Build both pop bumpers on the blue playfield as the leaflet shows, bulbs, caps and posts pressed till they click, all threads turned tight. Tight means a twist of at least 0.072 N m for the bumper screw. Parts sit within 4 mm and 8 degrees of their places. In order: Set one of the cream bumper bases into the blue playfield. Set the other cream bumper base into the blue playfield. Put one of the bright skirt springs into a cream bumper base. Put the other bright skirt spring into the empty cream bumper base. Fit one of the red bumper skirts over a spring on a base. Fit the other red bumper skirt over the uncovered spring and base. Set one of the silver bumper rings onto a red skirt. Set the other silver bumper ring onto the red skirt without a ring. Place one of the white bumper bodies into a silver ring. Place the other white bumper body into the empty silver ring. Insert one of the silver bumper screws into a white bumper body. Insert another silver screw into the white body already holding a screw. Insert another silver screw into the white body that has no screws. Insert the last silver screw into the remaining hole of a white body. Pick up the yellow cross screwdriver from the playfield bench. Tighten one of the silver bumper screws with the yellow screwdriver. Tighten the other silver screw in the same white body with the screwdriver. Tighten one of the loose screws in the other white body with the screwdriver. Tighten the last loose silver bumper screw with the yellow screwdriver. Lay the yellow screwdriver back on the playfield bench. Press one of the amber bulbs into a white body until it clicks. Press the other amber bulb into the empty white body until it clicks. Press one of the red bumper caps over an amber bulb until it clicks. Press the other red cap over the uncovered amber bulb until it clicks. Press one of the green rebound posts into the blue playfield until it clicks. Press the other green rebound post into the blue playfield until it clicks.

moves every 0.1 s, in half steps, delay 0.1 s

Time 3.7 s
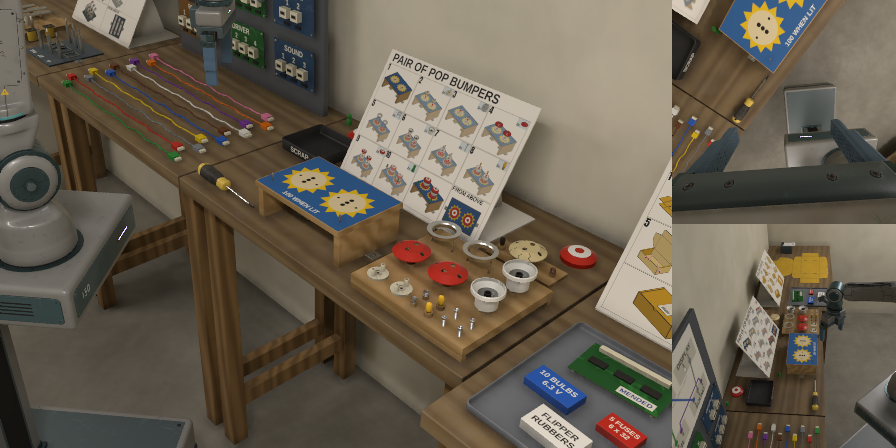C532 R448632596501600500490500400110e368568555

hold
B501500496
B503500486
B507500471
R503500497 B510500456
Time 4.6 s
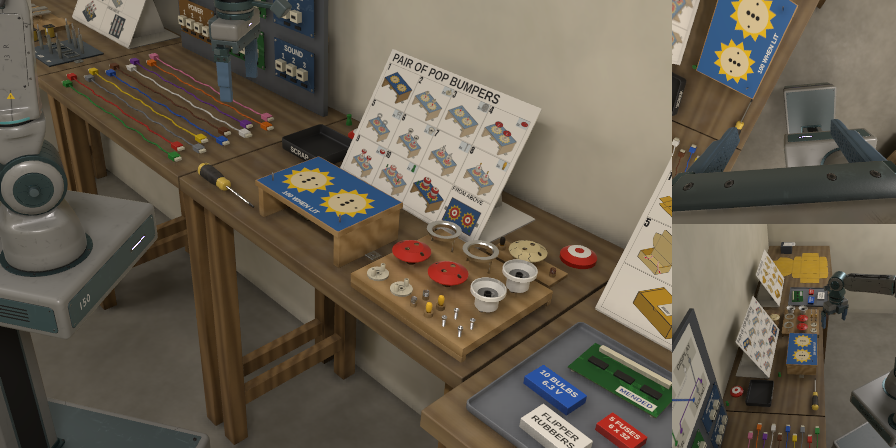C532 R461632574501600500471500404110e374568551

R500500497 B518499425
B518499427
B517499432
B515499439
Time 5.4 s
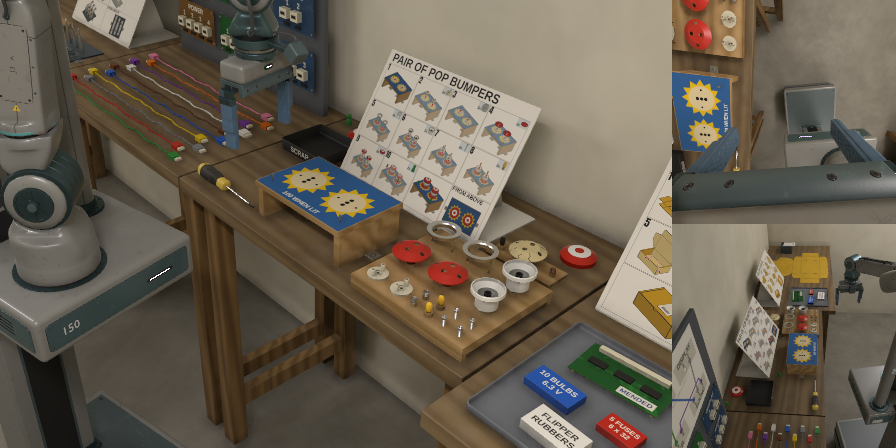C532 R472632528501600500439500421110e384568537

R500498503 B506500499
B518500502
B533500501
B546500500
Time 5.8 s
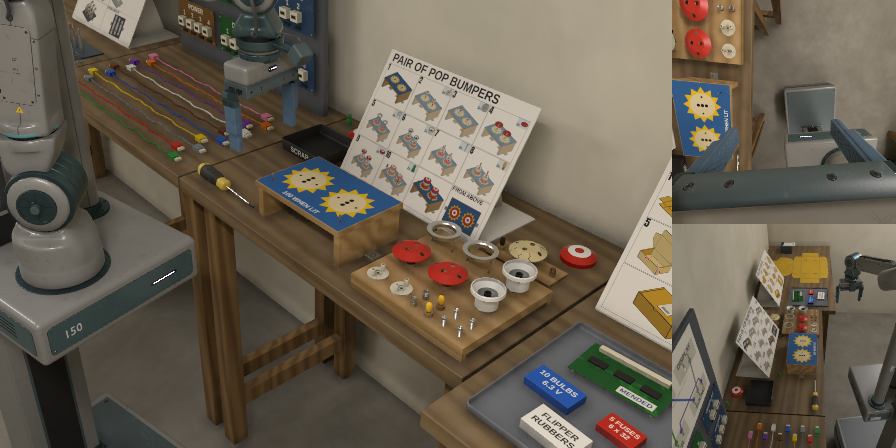C532 R474632526501600499438500421110e387568534

B554500500
B558500500
B557500499
B552500499
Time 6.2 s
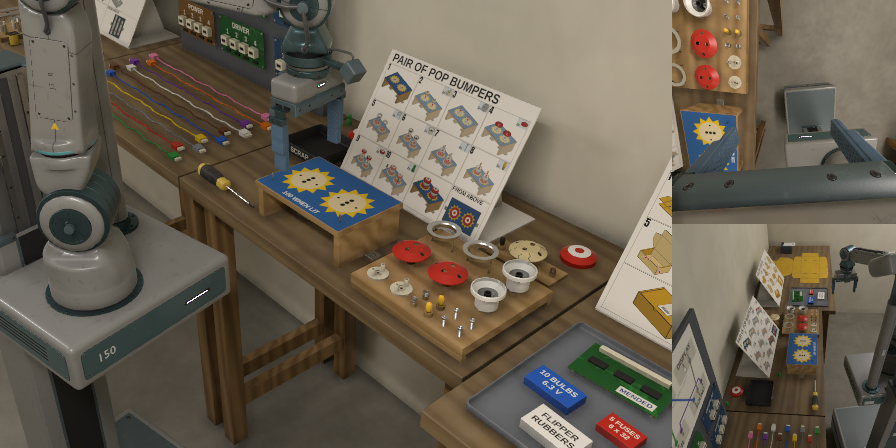C532 R495632510501600500438500421110e404568521

B543500499
B531500500
B516500500
B504500502
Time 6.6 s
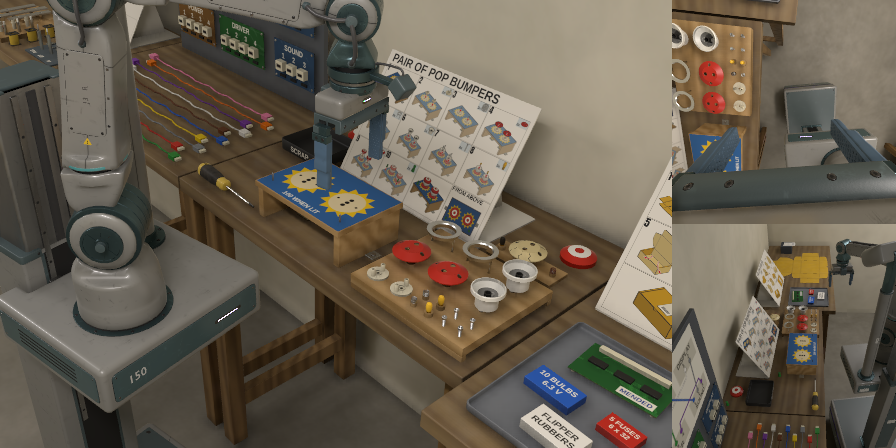C532 R509632499501600500438500422110e419568509

B499500508
B500500516
B503500524
R502502501 B504500531
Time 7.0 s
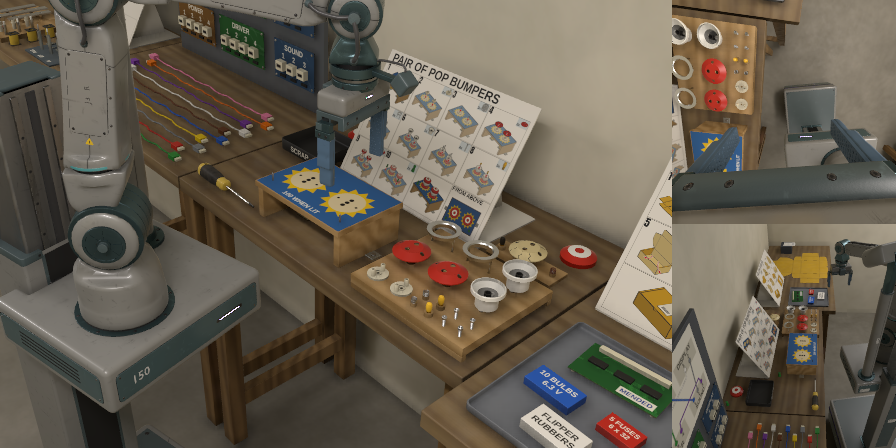C532 R509632502501600500440500420110e420568509

B505500538
R499500502 B505500544
B506500550
B506500556
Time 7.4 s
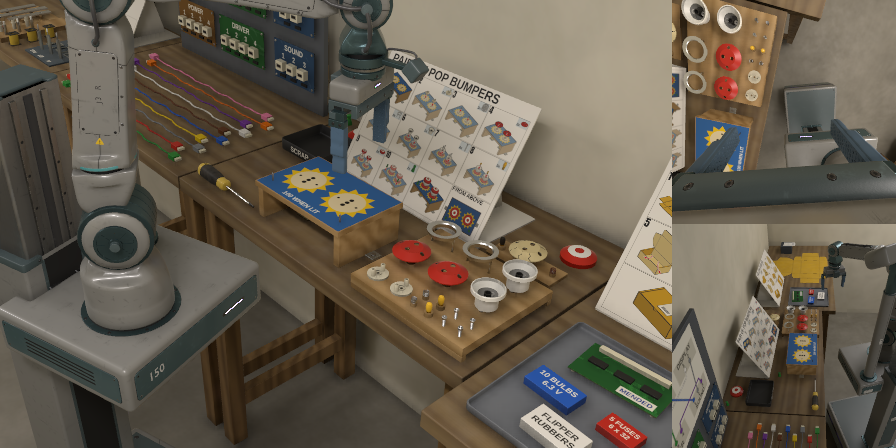C532 R512632514501600500450500413110e423568510

B507500562
B508500567
B509500572
R500500500 B509500576
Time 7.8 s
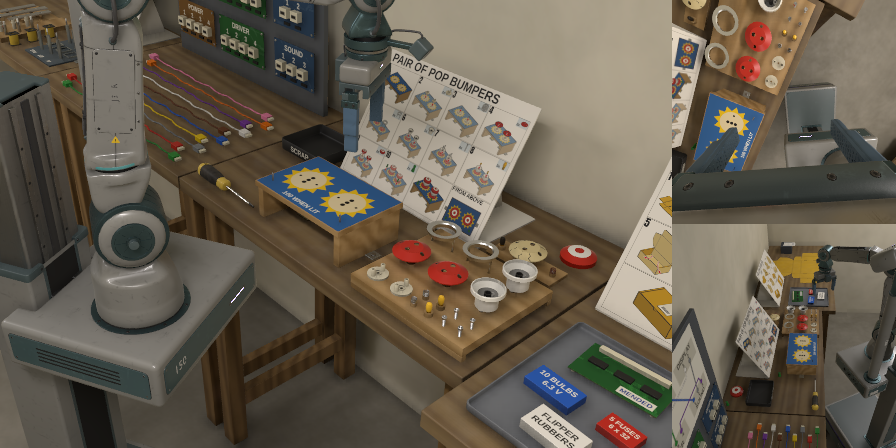C532 R514632533501600500468500405110e427568512

R499500502 B509500580
B509500582
B509501584
B510501585
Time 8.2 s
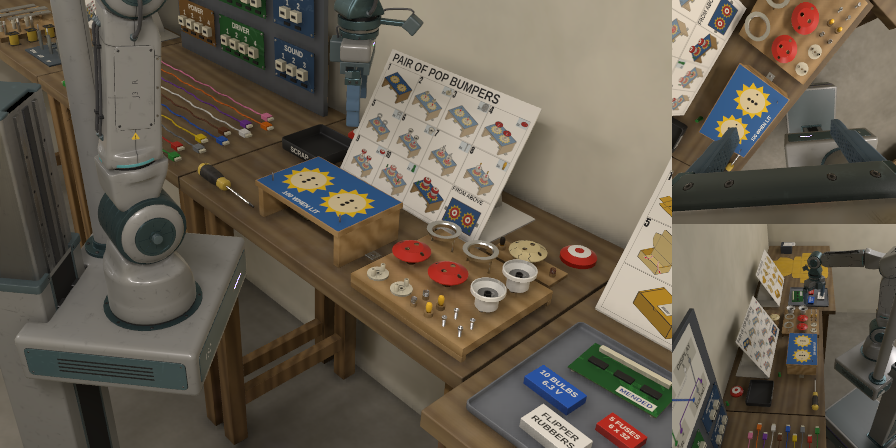C532 R510632558501600500491500400110e431568516

B510501586
B510501585
B509501584
B509501582
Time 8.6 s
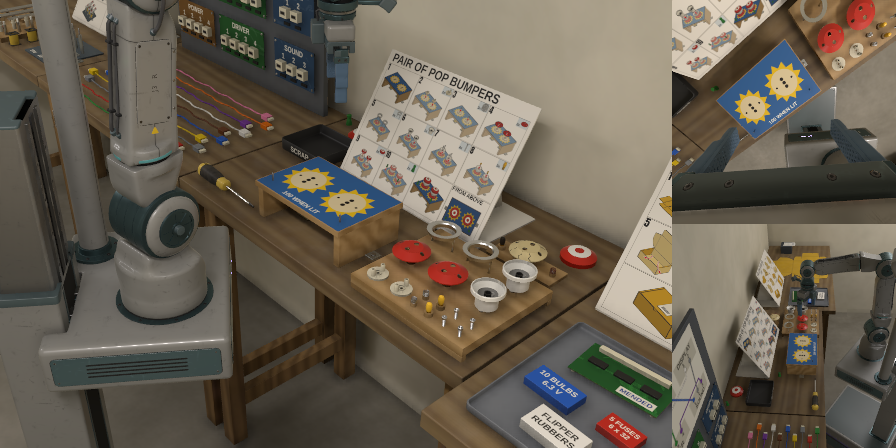C532 R500632582501600500516500401110e434568521

B509501580
B509501577
B509501573
B508500568
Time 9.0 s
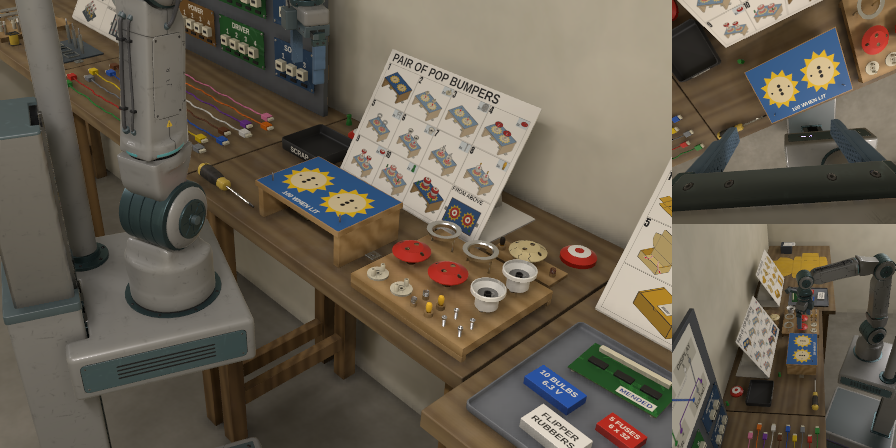C532 R486632601501600500539500408110e436568527

B507500563
B507500558
B506500552
B505500546
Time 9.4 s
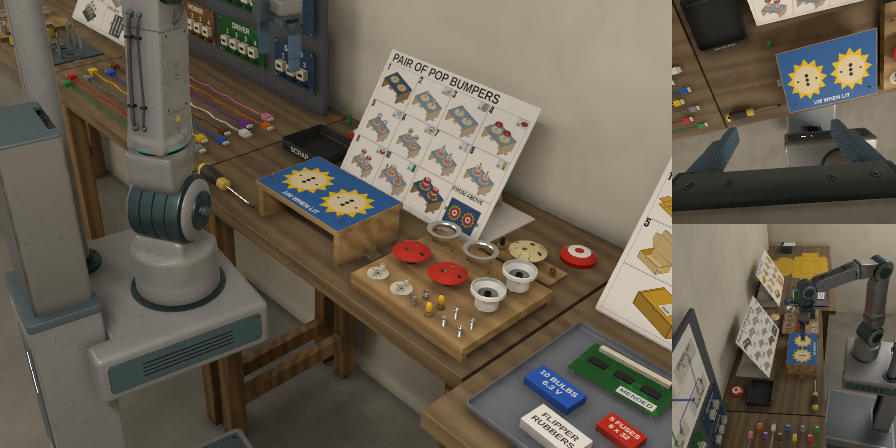C532 R472632614501600501556500417110e436568532

B505500539
R501498498 B504500532
B503500524
B502500517
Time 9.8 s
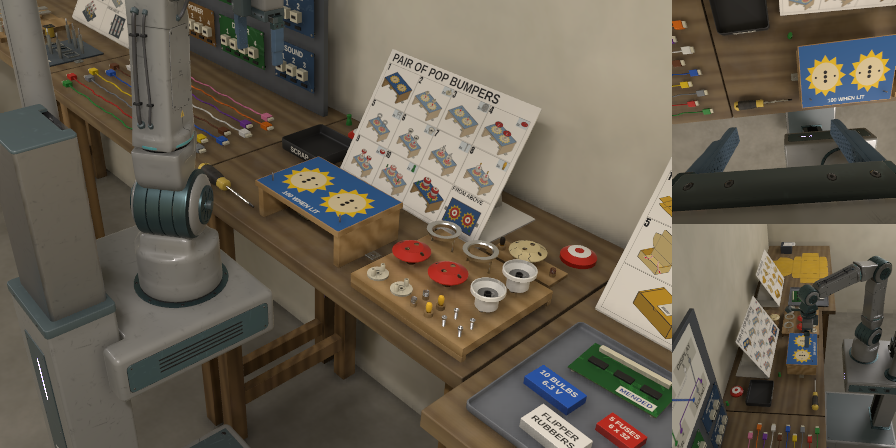C532 R462632620500600501565500424110e436568535

R501500498 B501500510
hold
hold
R500500500
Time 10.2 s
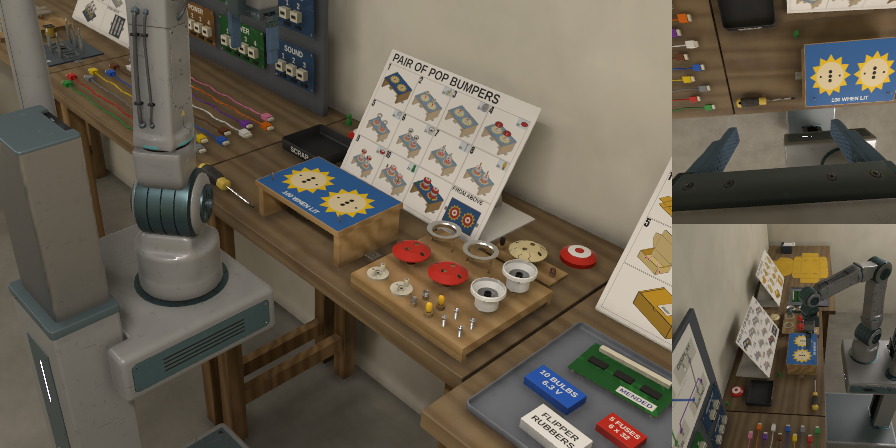C532 R460632621500600501567500425110e436568536

hold
hold
R504488495
R510478485
R525484464
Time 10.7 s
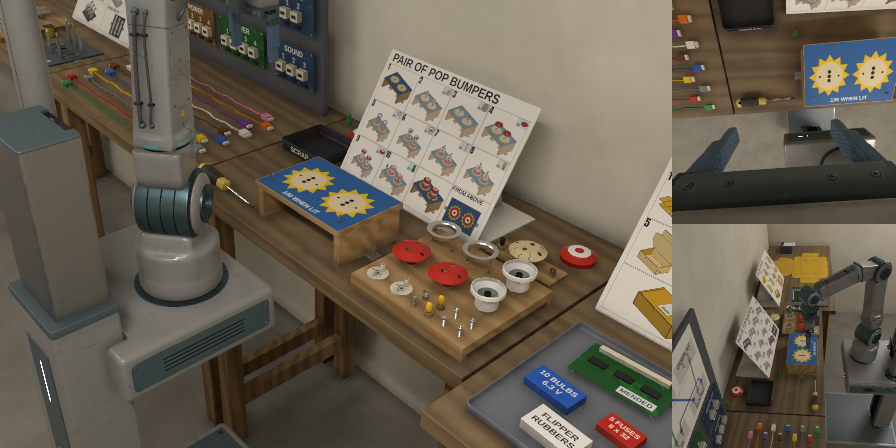C532 R461631621500600501566500425110e436568535

R539494444500500500460
R552500426500500500460
R560500417500500500460
R561500415500498500475
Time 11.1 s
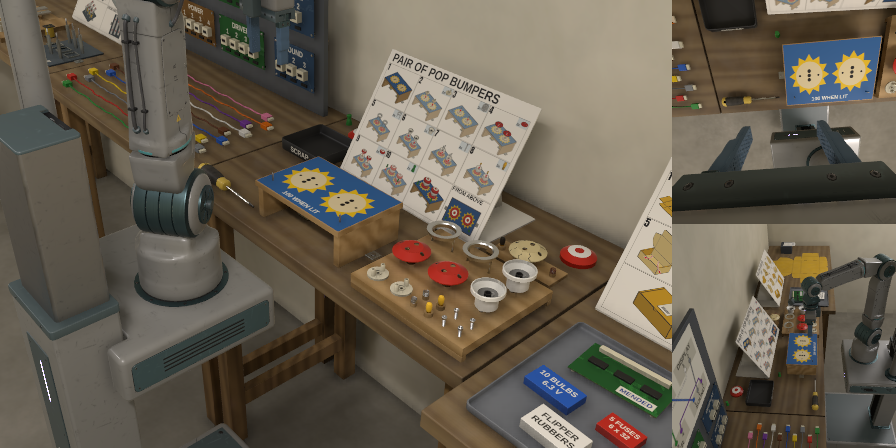C532 R469629610500600501566500425077e435567527

R561502415
R562502414
R562502414
R561506415499500502500
